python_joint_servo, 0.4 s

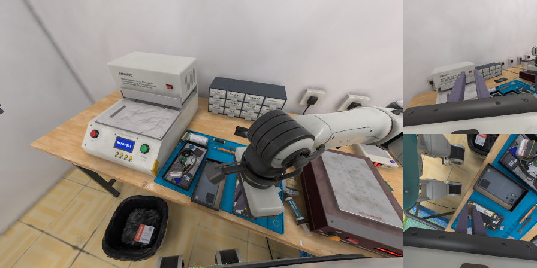R joints 82 37 -80 140 -90 99 14, 262 -121 93, 0 -1 -100, 100 -3 0, 9. L joints 57 129 -71 126 30 47 -115, 377 345 354, 73 -68 1, -68 -73 0, 24. Torso joints 265. Base. Head -5 46. Camera 150 -7 485, 70 -6 -72, -9 -100 0
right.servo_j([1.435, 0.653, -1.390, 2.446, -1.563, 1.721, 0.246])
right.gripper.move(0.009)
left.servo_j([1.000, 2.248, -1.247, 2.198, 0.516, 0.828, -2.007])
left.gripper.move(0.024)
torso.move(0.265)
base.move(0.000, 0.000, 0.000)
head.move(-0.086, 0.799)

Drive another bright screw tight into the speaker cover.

right.servo_j([1.428, 0.656, -1.389, 2.445, -1.564, 1.719, 1.207])
right.gripper.move(0.000)
left.servo_j([0.999, 2.249, -1.244, 2.198, 0.517, 0.827, -2.005])
